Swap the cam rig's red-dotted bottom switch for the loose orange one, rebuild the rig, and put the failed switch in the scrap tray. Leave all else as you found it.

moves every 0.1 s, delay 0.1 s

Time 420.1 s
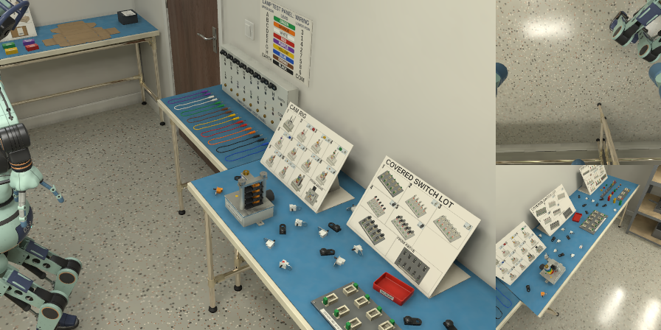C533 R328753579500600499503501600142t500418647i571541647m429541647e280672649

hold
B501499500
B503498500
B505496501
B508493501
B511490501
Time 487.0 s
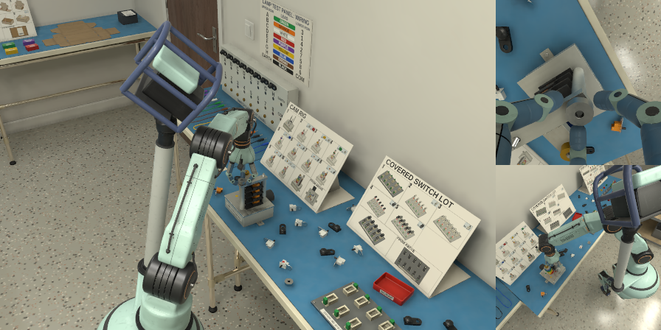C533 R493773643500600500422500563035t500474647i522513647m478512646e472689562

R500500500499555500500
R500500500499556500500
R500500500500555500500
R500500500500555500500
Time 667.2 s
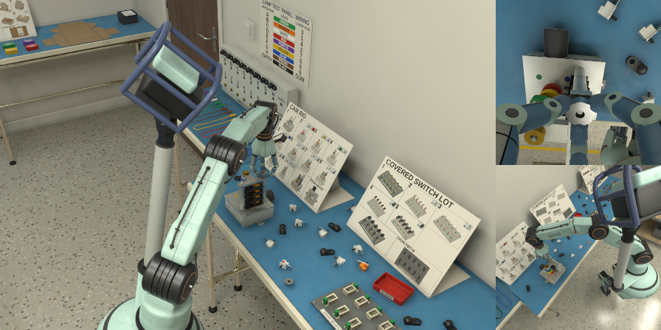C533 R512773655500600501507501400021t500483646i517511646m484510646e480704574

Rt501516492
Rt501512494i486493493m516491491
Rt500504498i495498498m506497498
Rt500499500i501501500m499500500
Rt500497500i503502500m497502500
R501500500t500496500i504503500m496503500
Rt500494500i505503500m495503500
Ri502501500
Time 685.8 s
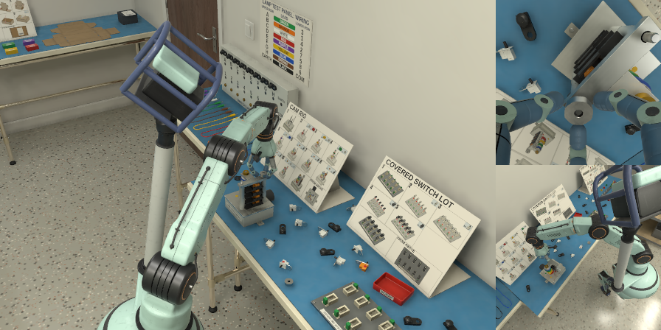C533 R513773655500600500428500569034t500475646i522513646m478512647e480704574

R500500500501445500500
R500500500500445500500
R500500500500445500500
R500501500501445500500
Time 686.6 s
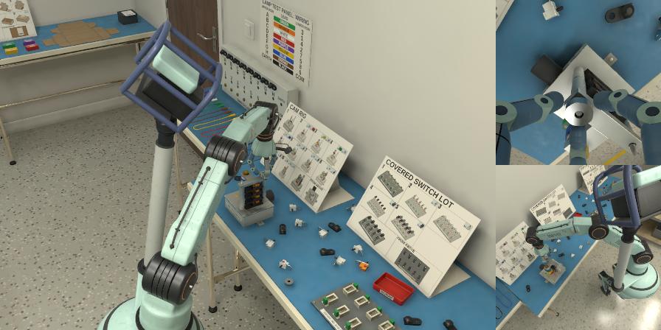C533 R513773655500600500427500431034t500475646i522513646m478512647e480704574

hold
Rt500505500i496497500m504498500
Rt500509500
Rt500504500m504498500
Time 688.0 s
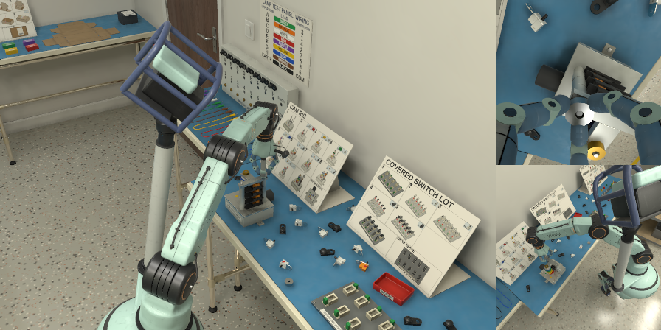C533 R513774655500600501405500468021t500482646i517509646m484510646e480704574

R500499500499555500500
R500500500499555500500
R499499500500555500500
R500499501500555500500
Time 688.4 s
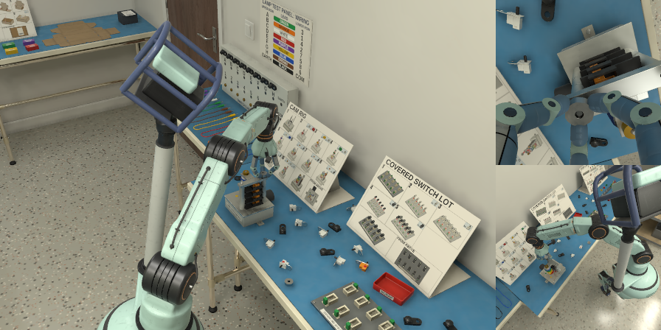C533 R513774655500600500413500548021t500482646i517509646m484510646e480704574

R500500501500555500500
R500500501499555500500i480491489m516488489
R500499501499555500500
R500499501500555500500
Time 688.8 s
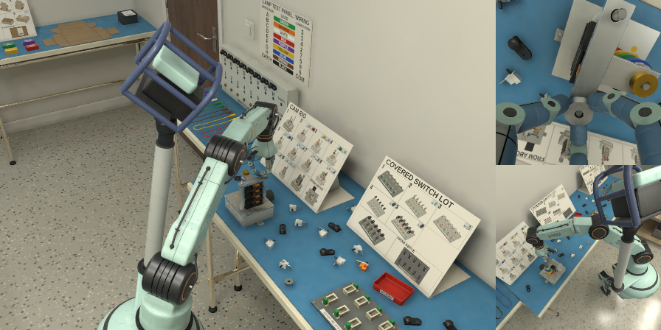C533 R513774655500600500477500597021t500482646i517509646m484509646e480704574

R500500501500555500500
R500500501500556500500
R500499501500555500500
R500499501500555500500
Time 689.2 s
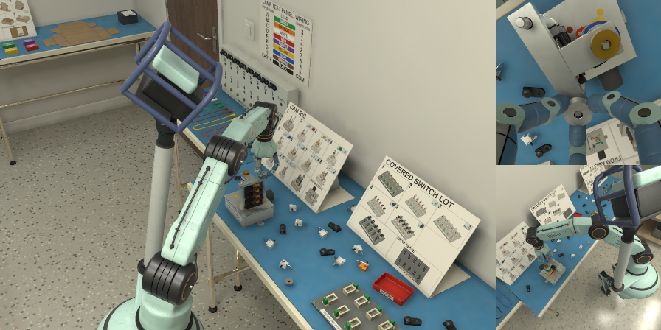C533 R512774655500600500557500582021t500482646i516509646m483509646e480704574

R501500501500554500500
R501500500500554500500t500516492i483490490m518489490
R501499500500554500500
R501499500499555500500
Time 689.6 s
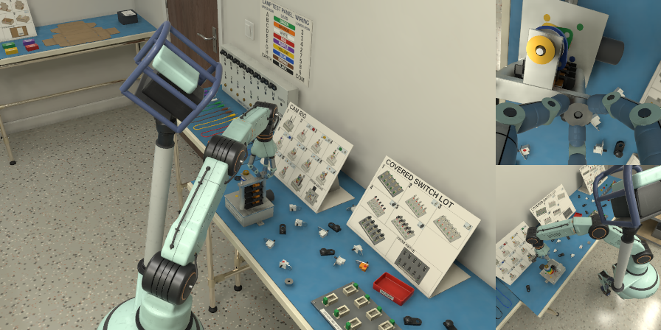C533 R512774655499600501599500515021t500482646i516509646m483509646e480704574

R500499500499555500500
R500500500500555499500
R500500500500554499500
R500499500499554500500
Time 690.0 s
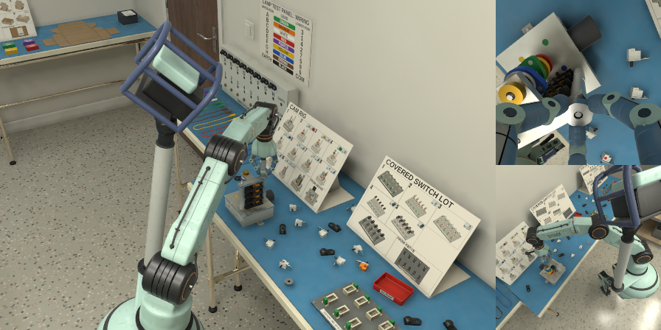C533 R512774655500600501577500437021t500482646i516509646m483509646e480704574

R501499500499555500500
R500500500500551500500
R500499500500532500500
R500499500
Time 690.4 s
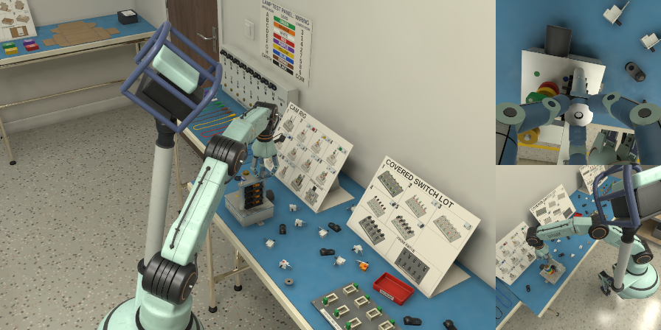C533 R513774655500600501512501401021t500482646i516509646m483509646e480704574

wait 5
R500498500
hold
hold
Rt500508496i491494495m510494495
Rt500499500i499500500m501500500
Rt500498500i502501500m498501500
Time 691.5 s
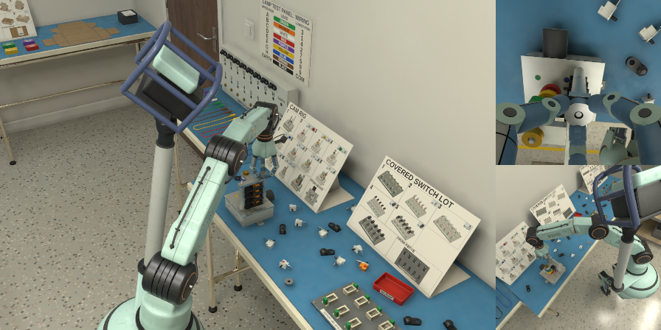C533 R513774655499600500508500400022t500482646i516510646m483509646e480704574

R500499500t500496500i503502500m496502500
Rt500496500i503502500
Rt500497500
Rt500498500i502501500m499501500
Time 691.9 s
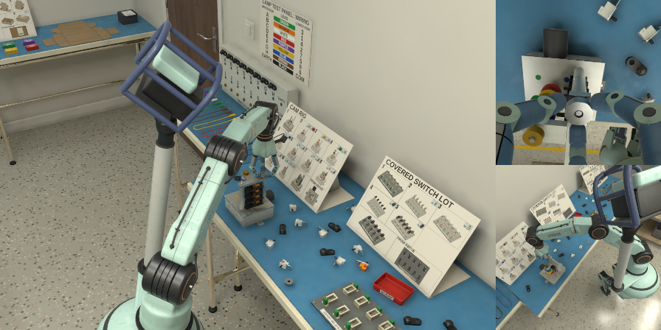C533 R513773655500600501508501400030t500477646i519512646m479511646e480704574

Rt500498500
R500500500500488500500i502500500
R500500500500466500500
R500500500501451500500
R500501500501445500500
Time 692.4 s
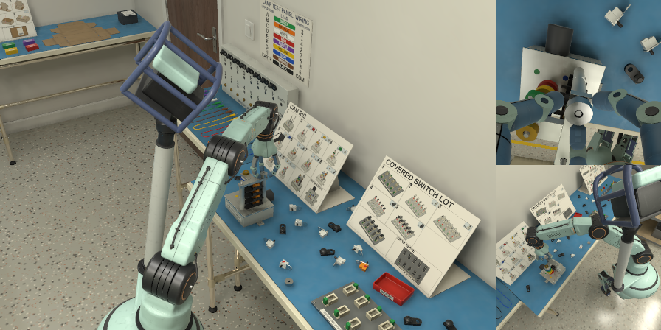C533 R513773655500600500531500405034t500475646i522512646m478512647e480704574

R500500499500445500500i500501500m499501500
R500500500500446500500
R500500500501446500500
R500500500501446500500
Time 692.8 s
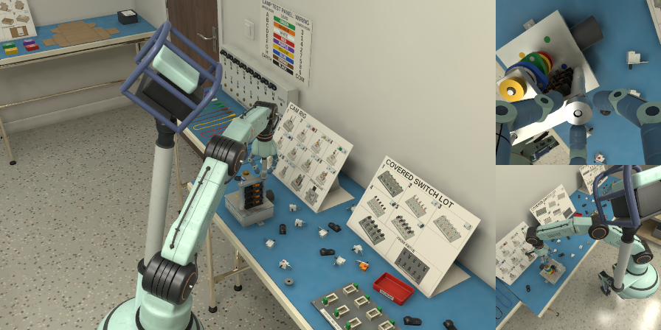C533 R513773655500600500591500460034t500475646i522513646m478513647e480704574

R500500500500445500500
R500500500500446500500
R500500500500446500500
R500500500501445500500
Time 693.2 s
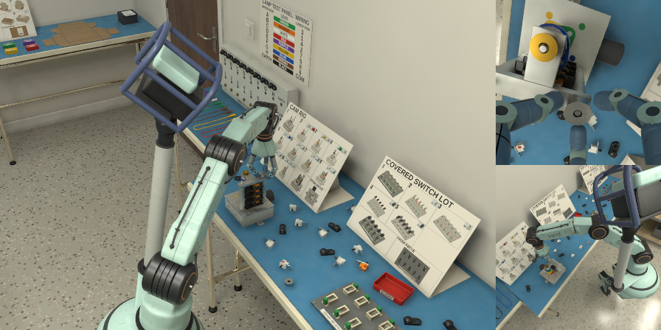C533 R513773655500600500592500539035t500475646i522513646m478513647e480704574

R500500500501446500500
R500500500500445500500
R500499500500445500500
R500500500500446500500
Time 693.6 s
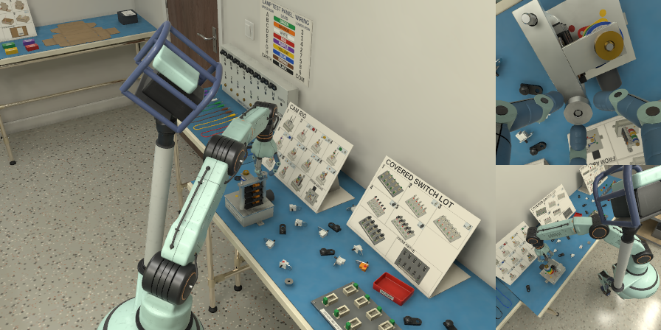C533 R513773655500600501533499595035t500475646i522513646m478513647e480704574

R500500500500446500500
R500500500500445500500
R500500500500445500500
R500500500500446500500
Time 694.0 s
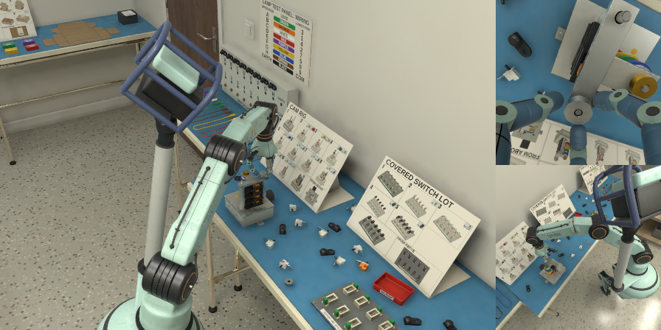C533 R513773655500600500452500588035t500475646i522513646m478513647e480704574

R500500500501446500500
R500500500501445500500
R500500500500445500500
R500500500500445500500
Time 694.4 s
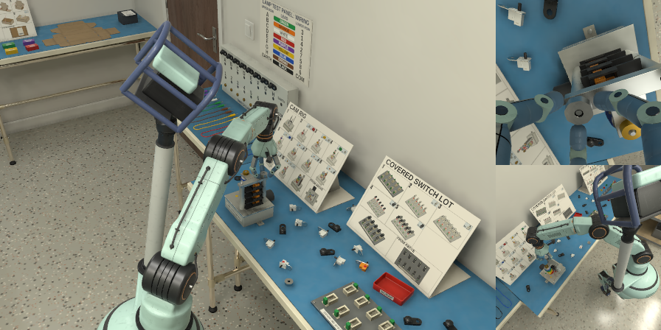C533 R513773655500600501403500525035t500475646i522513646m478513647e480704574

R500500500500445500500
R500500500501446500500
R500500500501458500500
R500500500500479500500
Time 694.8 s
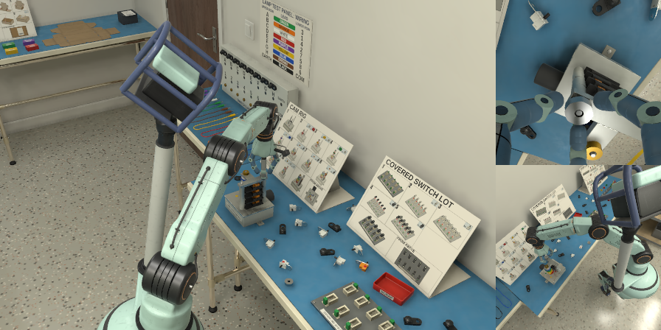C533 R513773655500600501416500445035t500475646i522513646m478513647e480704574

hold
hold
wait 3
R500501500
hold
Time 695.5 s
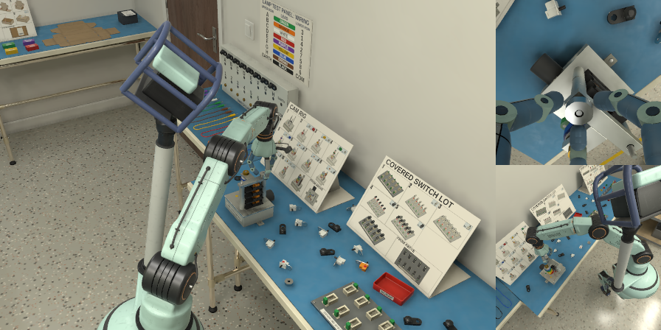C533 R513773655500600500428500431035t500475646i522513646m478513647e480704574

hold
hold
Rt500504500i492495500m504498500
hold
Rt500504500i496497500m504498500
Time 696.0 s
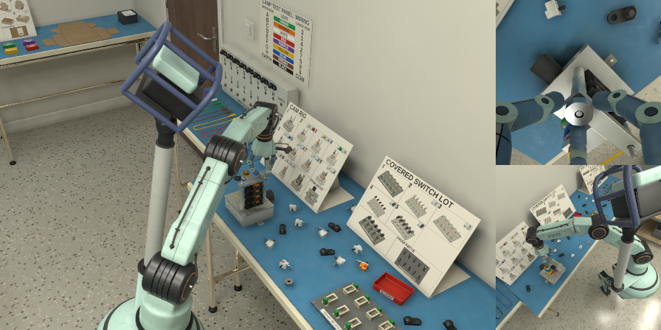C533 R513774655500600500428500431030t500477646i519511647m479512647e480704574

Rt500504501i501500500m504497500
Rt500504500m504497500
Rt500500499i498499499m501499500
Rt500505497i489493495m508496496
Rt500510495i483490491m514492492
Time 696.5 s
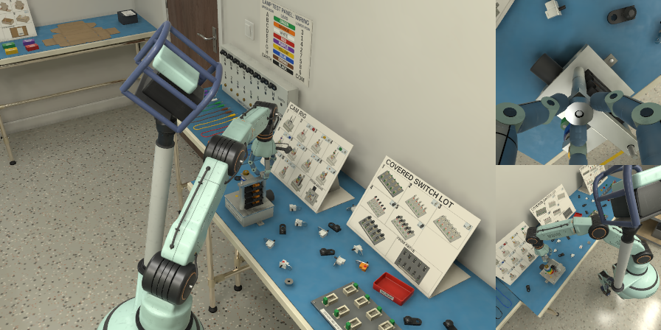C533 R513774655500600500428500431026t500480647i519511647m482510647e480704574

R500500500500512500500
R500500500500534500500t500510496m514493493
R500499500500550500500i484492492
R500499500500554500500t500511495i483492491m514491492
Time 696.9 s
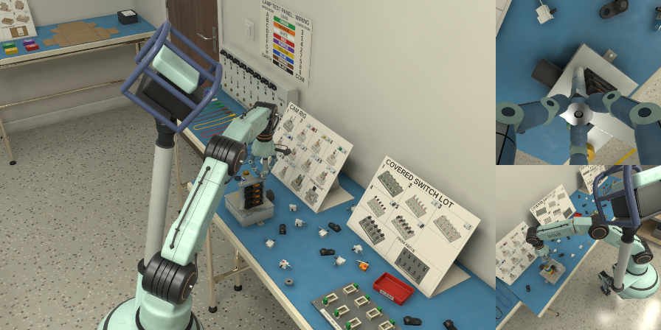C533 R512774655500600500413500450022t500481646i517509646m484510646e480704574

R500499500499556500500t500513494i481491490m516490491
R500499500499554500500t500514493i479490488m517489489
R500499500500555500500m518489489
R500499500500555500500t500514493i478490488
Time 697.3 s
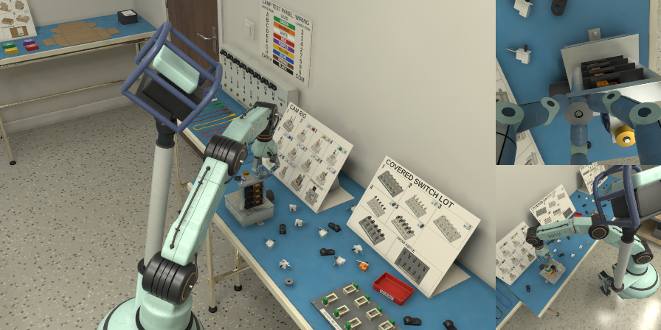C533 R513774655500600500404500530022t500481646i517509646m484510646e480704574

R500499500499555500500m517489490
R500499500499555500500
R500499500500554500500
R500499500500555500500
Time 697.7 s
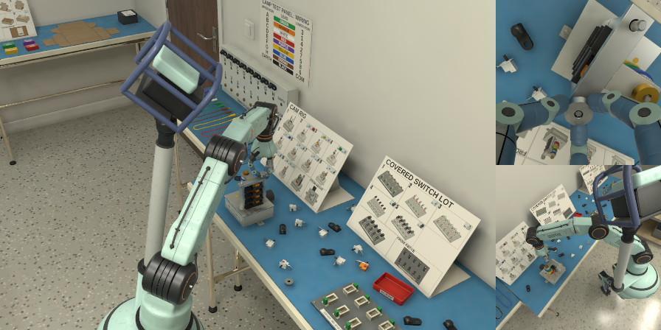C533 R513774655500600500458500591021t500481646i517509646m484510646e480704574

R500499500500555500500
R500499501500555500500
R500499501500556500500
R500499500500554500500
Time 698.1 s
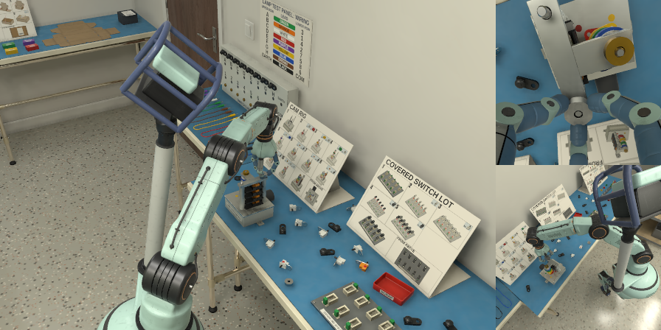C533 R513774655500600501539500592021t500481646i517508646m484509646e480704574

R500499500499555500500i479491489m517489490
R500499500499555500500
R500499500500543500500
R500499500500521500500
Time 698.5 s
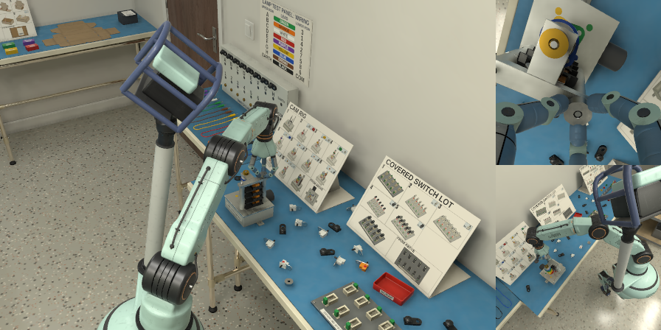C533 R513774655500600500594500534021t500481646i516509646m484509646e480704574

hold
hold
R500499500500523500500
R500499500500546500500
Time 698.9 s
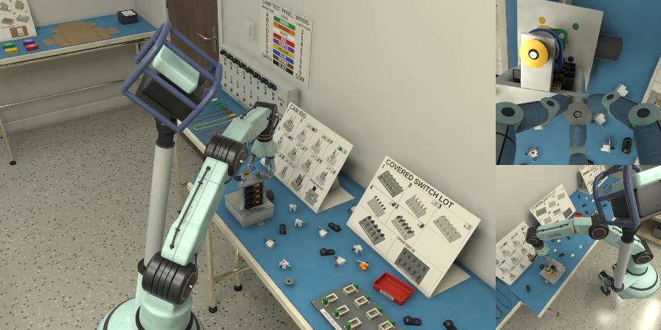C533 R513774655500600500599500516021t500481646i516509646m483509646e480704574

R500499500500555500500
R500499500500555500500
R500499500499555500500
R500499500499556500500
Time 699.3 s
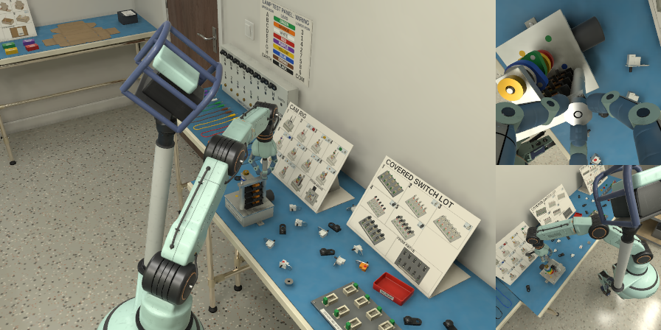C533 R513774655500600501584501445021t500481646i516508646m484510646e480704574

R500499500500555500500i478493489m516487489
R500499500500551500500i478495489m516485489
R500499500499532500500i477496489m514483489
hold
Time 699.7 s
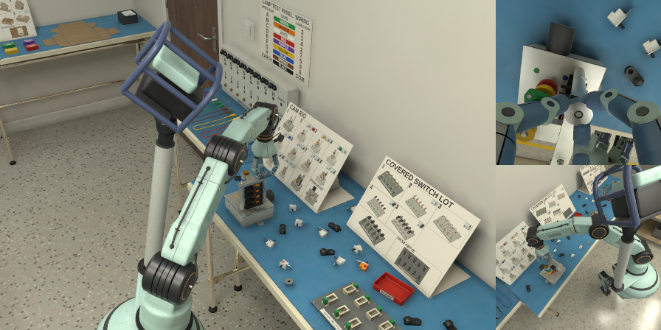C533 R513774655499600501517501402022t500481646i518506646m486513646e480704574

R499499500500502500500t501515493i477498489m514481489
R499499500
Rt501514493i478500490m514479489
Rt501511495i482497492m513484491
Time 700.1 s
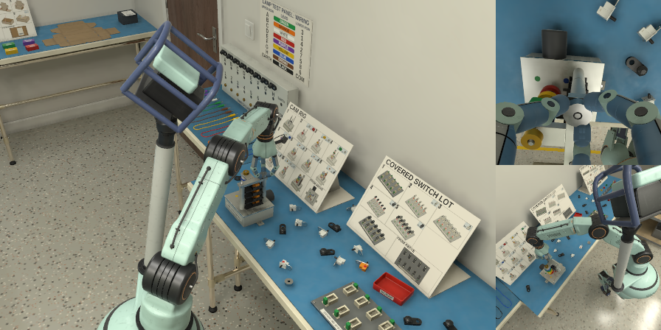C533 R513774655500600501507501400021t500482645i516505646m485513646e481704574

Rt500504498i493500497m505493497
Rt500499500i501500500m500501500
Rt500497500i503501500m498501500
Rt500495500i504502500m496502500
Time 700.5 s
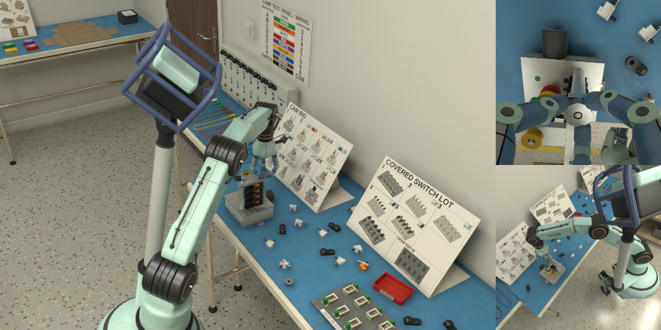C533 R513774655500600501507501400024t500480646i518506646m484515646e481704574

hold
Rt500499500
Rt500499500i502503500m498499500
Ri502504500m498498500
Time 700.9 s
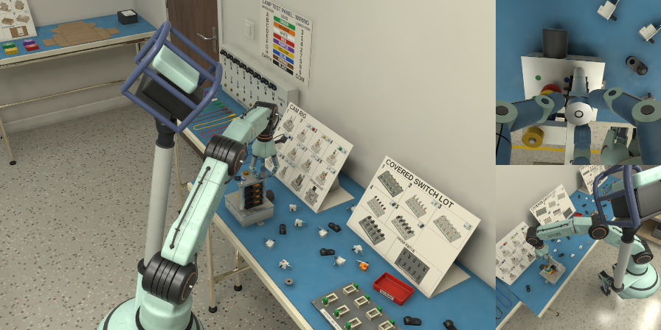C533 R513774655500600501507501400031t500477646i521507646m481516646e480704574

Rt500498501i501504500m498498500
Ri501503500m498498500
hold
Rt500499500
